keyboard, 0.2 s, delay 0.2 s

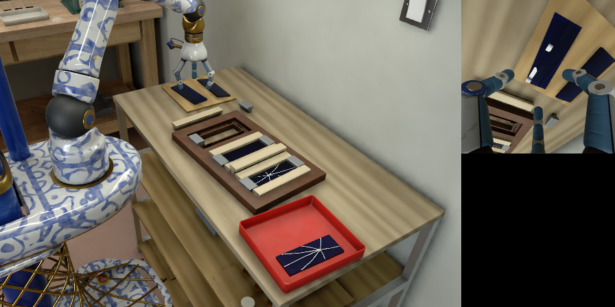R -104 669 1314, -1 100 -1, 83 1 55, 89, tips 0 -52 147, 46 26 146, -45 27 146. Base. Camera 1592, 2 59 80, 100 -3 0

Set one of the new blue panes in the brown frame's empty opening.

> a1 f16 w4 x1
